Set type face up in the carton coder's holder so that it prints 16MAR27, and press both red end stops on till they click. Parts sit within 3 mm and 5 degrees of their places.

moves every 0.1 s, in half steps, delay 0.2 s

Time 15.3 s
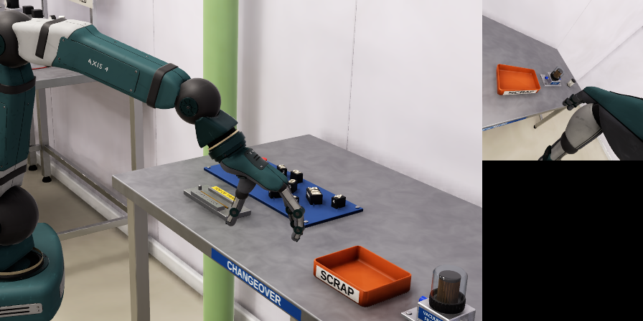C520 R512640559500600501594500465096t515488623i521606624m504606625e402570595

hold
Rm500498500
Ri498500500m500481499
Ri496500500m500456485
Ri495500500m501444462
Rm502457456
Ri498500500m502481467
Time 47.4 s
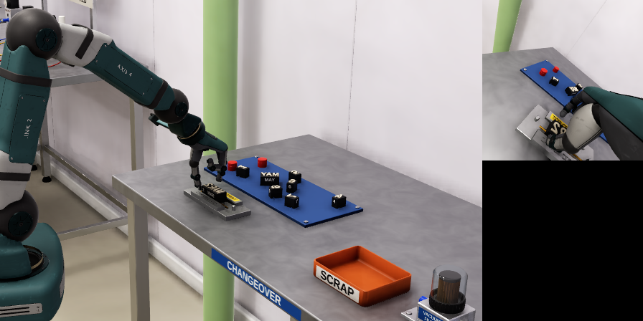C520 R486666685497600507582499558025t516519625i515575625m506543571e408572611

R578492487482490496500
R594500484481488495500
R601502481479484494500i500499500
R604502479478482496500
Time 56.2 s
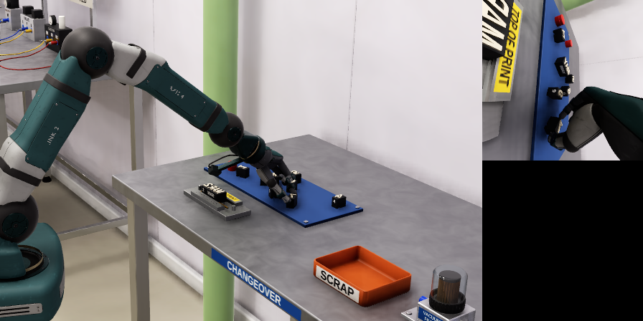C520 R531674675556580479535500594016t515525624i515569625m506544574e430581621

R500502500501502503500i500496500
R502502501507510511500t500499500i500498500
R504500500510520523500t500503499i500497499
R507498498514530531500t501504499i501496499m500500497
R509496499519536535500t501506499
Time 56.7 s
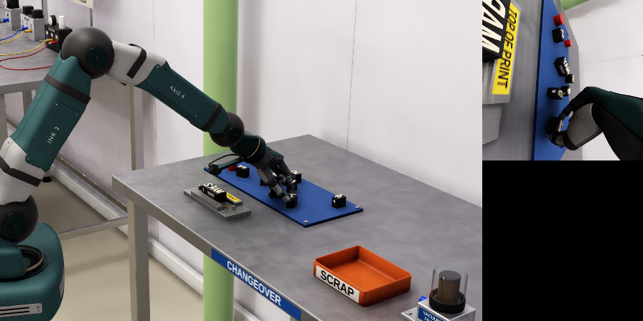C520 R531674675548585478542500591014t515526624i515567625m506544574e431582621

R509496499521540534500t501505499m500500497
R509498499522542532500m500500497
R507498498524544528500m500500497
R507500498525546524500i500496499m500500497
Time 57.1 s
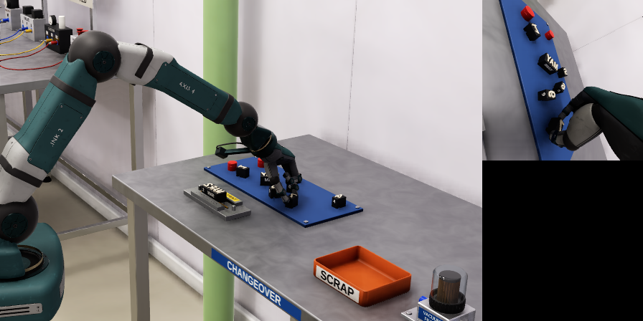C520 R531674675525595481562500578013t515527624i516567625m506544571e435584622

R506500496526546521500
R504500495527546519500
R504500495528546517500
R504502495529546513500
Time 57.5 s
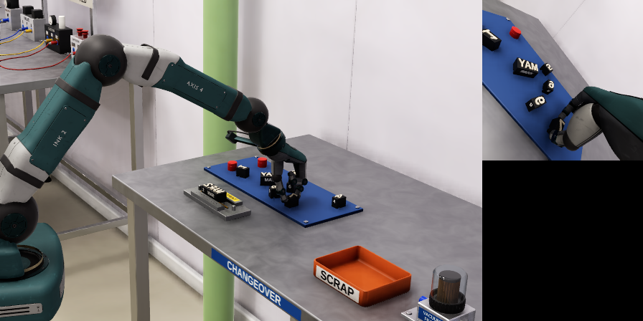C520 R532674675504600494584500554013t515527624i515567625m506544567e436585621

R504502495528542511500
R502502494523534507500
R501500496514520503500
R499500497506508502500
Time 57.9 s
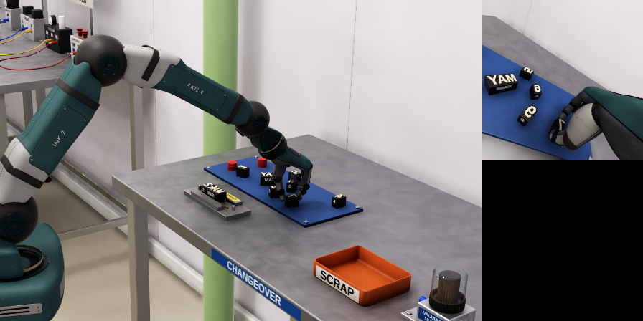C520 R532674675496599515597500526013t515527624i515567625m506544567e436585620

hold
hold
hold
R500490500t501507499i501492499
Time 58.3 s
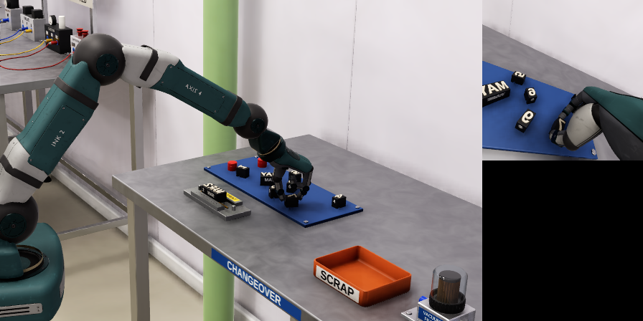C520 R532674675496598519598500520013t515527624i515567625m506544567e436584620

R500476500t501512497i502488497m500501498
R496456500i502487497
R486444503500498500500t501513497m500500497
R464448510498492499500m500500497
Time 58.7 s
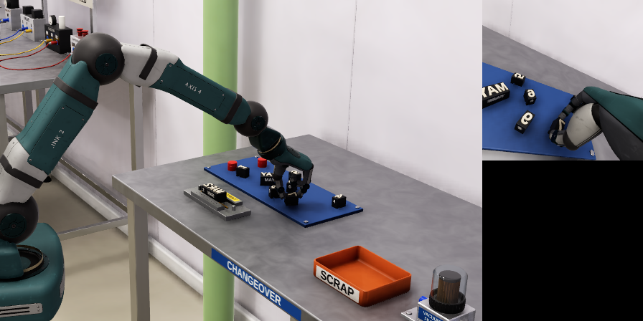C520 R532670675496598519598500520012t516528624i516566625m506544566e434583619

R440462518498488499500
R414480525498484499500
R399492530499482497500
R392500532498480499500
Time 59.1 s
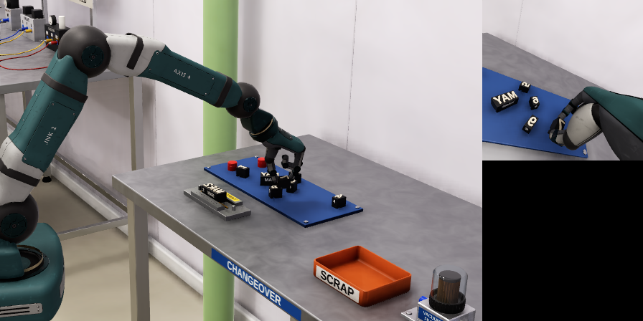C520 R523662678495598518597500526012t516528624i516566625m506544563e425578617

R391502534498478499500
R388506535498478499500
R391510534498478499500
R401514531498478499500
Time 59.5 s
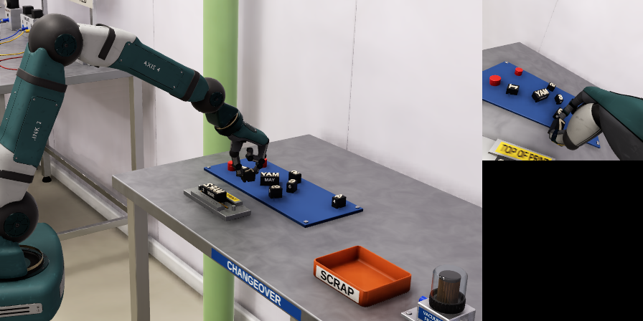C520 R502662684495599516592498540012t516528624i516566625m506544563e413573613

R417516528498480499500
R443512521500486500500
R467506513
R485504507499498502500
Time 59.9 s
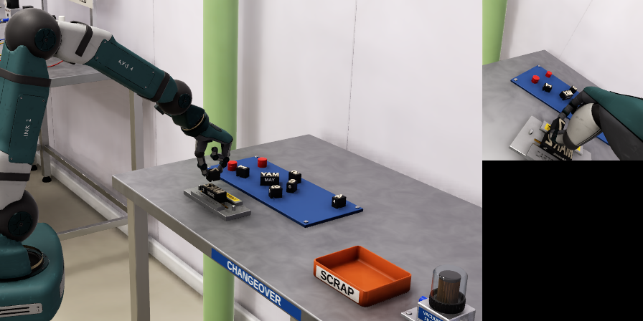C520 R482665689494599514585497553012t516528624i516566625m506544563e406571611

hold
hold
hold
hold
